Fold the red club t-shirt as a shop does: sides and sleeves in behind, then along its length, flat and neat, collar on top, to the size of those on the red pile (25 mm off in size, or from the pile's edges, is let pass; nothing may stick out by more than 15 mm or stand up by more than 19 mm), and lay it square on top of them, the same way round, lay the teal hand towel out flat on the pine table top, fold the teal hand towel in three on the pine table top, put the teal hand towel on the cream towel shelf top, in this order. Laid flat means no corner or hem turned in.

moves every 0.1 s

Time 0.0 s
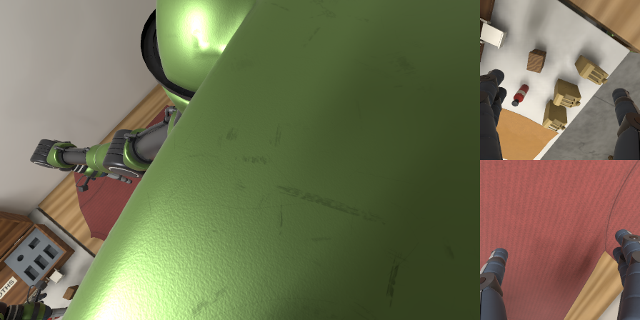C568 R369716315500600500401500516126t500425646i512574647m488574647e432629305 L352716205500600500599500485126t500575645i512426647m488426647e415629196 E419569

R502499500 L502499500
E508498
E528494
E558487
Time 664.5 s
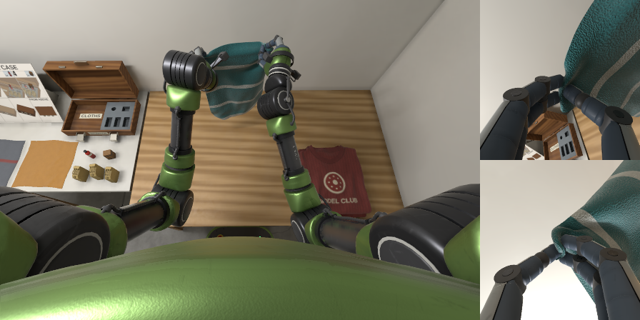C568 R521629399482537591454579459000t500492645i512509646m488505646e550655265 L470630389483537591552582476000t500512644i512497647m488496647e453651279 E500568

hold
hold
hold
hold
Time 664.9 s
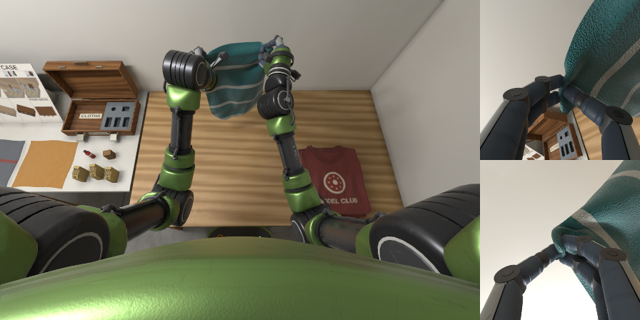C568 R521630399482537591454579459000t500492645i512509646m488505646e550655265 L469630389483537591552582476000t500512644i512497647m488496647e453651279 E500568

hold
hold
hold
hold
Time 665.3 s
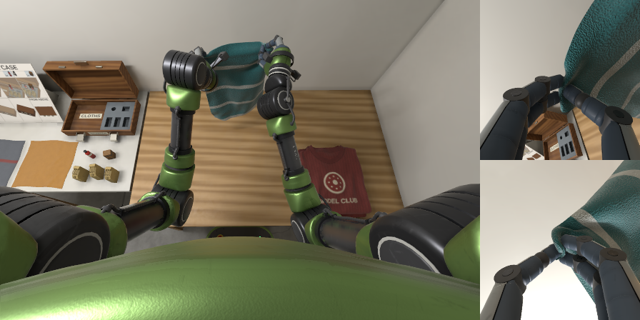C568 R521629399482537591454579459000t500492645i512509646m488505646e550655265 L469630389483537591552582476000t500512644i512497647m488496647e453651279 E500568

hold
hold
hold
hold
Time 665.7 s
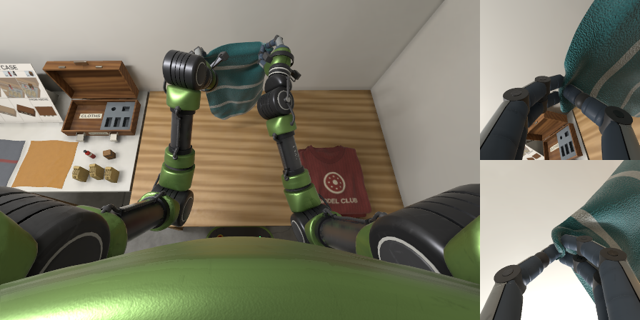C568 R521629399482537591454579459000t500492645i512509646m488505646e550655265 L469630389483537591552582476000t500512644i512497647m488496647e453651279 E500568

hold
hold
hold
hold
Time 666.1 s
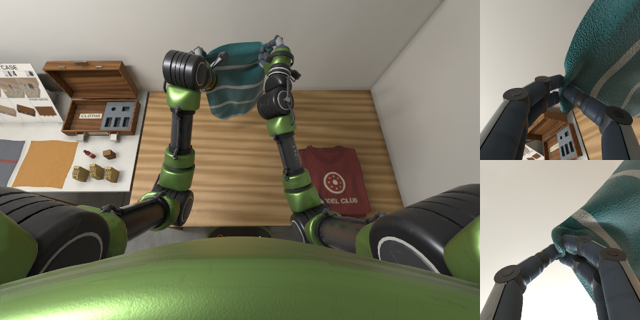C568 R521629399482537591454579459000t500492645i512509646m488505646e550655265 L469630389483537591552582476000t500512644i512497647m488496647e453651279 E500568

hold
hold
hold
hold
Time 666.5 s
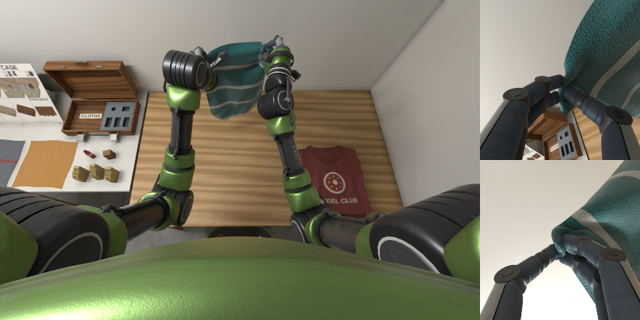C568 R521629399482537591454579459000t500492645i512509646m488505646e550655265 L469630389483537591552582476000t500512644i512497647m488496647e453651279 E500568

hold
R501502505500502500500 L500501507500501500500
R501505511500503499500 L500504516499503501500
R502508518500505499500 L500508528499506501500
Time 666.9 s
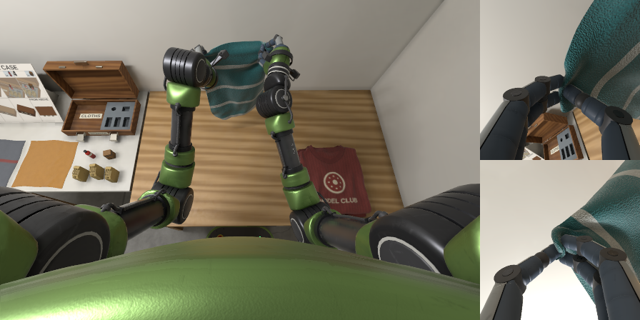C568 R521630401484537591454579460000t500492645i512509646m488505646e549655267 L470631393485538591551582475000t500512644i512497647m488496647e453651281 E500568

R502511523499507498500 L500511536499507502500
R503514527500508498500 L500514540500508502500
R502516527500508498500 L500516541500509502500
R502519526501507499500 L500518540500509502500
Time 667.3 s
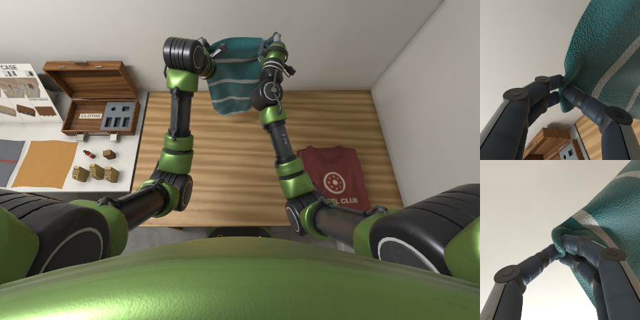C568 R522636410493538592451579464000t500492645i512509646m488505646e546653273 L470636406493538592546583469000t500512644i512497647m488496647e452648287 E500568

R502522523501506499500 L500521536500508502500
R503528518500505499500 L500527529500506501500
R502533513500504499500 L500533521500504501500
R502539506 L500540512
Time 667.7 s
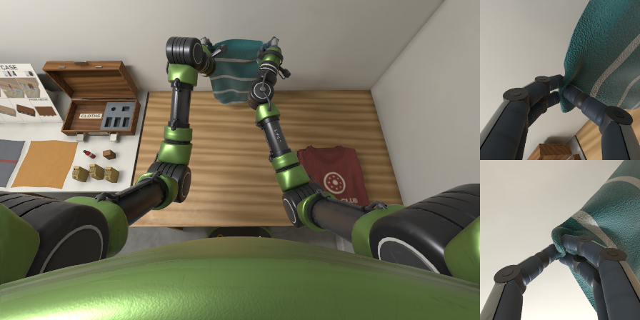C568 R523646417499538593450580467000t500492645i512509646m488505646e544651279 L470646417499538592543584466000t500512644i512497647m488496647e452645292 E500568

R501542501499501500500 L500543504
R501543495498500500500 L499544496498500500500
R501540488497500500500 L499541488497500500500
R501533477496500499500 L499533477496500500500
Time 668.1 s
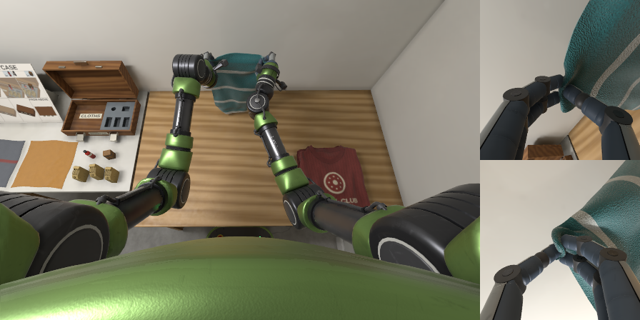C568 R523661416499540592450579465000t500492645i512509646m488505646e545651278 L470661415499540592542583464000t500512644i512497647m488496647e451647289 E500568

R501525466496500499500 L499526466496500500500
R501519459496500500500 L500519460496500500500
R501517457496500500500 L500518457496500500500
R501519458496500500500 L499519458496500500500
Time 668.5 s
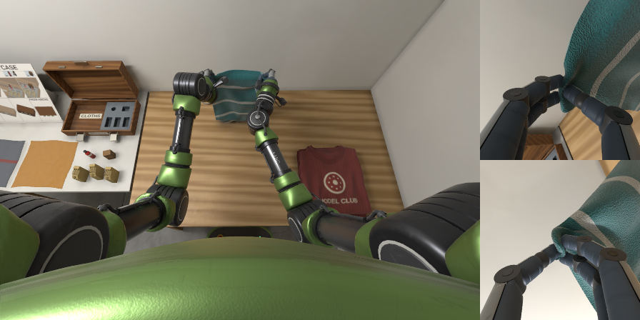C568 R523669403499544590450577461000t500492645i512509646m488505646e548654268 L471669402499544590542581460000t500512644i512497647m488496647e450652278 E500568

R501522459495500500500 L499522460495500500500
R500524461495500500500 L499524462495500500500
R501524462495500500500 L500526463495500500500
R501525462496500499500 L500526462496500500500
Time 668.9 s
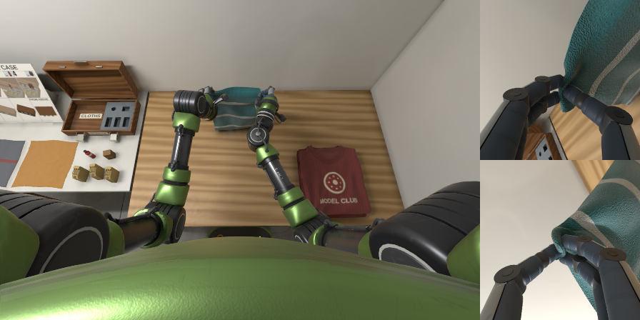C568 R523677390499549587450575457000t500493645i512509646m488505646e552656257 L471677389500549587542579455000t500512644i512497647m488496647e448655267 E500568

R501526461496500499500 L500526462496500500500
R501526461496500500500 L499526461496500500500
R501526461496500500500 L499527462496499500500
R501527462495500500500 L500527462496499500500
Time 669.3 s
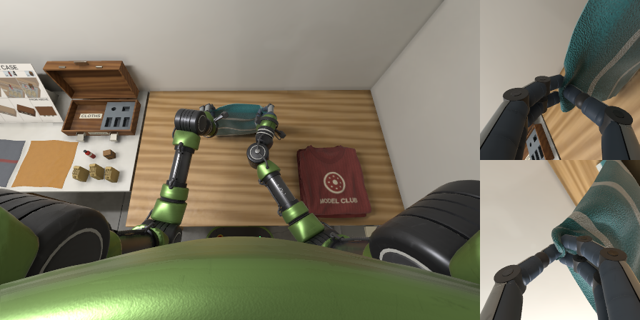C568 R523687377499553585450573454000t500493645i512509646m488505646e556656248 L470686377499553585542577452000t500512644i512497647m488496647e446656255 E500568

R500527463495500500500 L500528463496500500500
R500527463495500500500 L500528464495500500500
R501528463496501500500 L499528464495500499500
R501528463496500500500 L499528464496500500500
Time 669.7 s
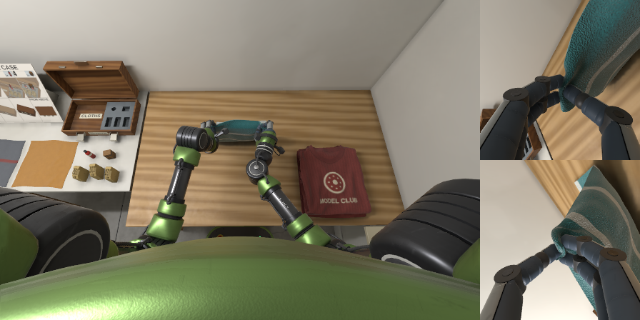C568 R523696365499557582450571450000t500493645i512509646m488505646e561656241 L471696364500558582542574448000t500512644i512497647m488496647e444656245 E500568

R501529464496500499500 L499529464496500500500
R501529464496500499500 L500529464496500500500
R501529464496500500500 L500530464496499500500
R501530464496500500500 L500531464496500500500
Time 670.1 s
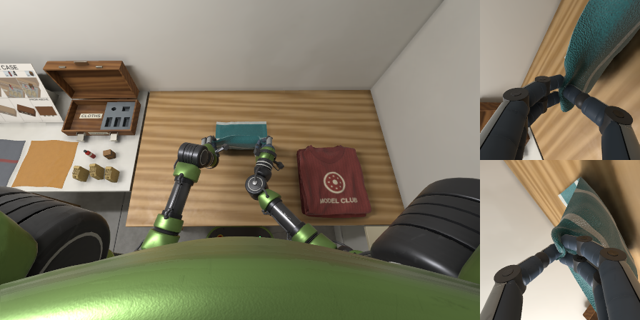C568 R523707353499561580450569447000t500493645i512509646m488505646e566655237 L471707352499561579542572445000t500512644i512497647m488496647e441655236 E500568

R501530465495500500500 L499530466496500500500
R500525471 L499525471
R500519478497500500500 L499519478497499500500
R501511486 L499512486
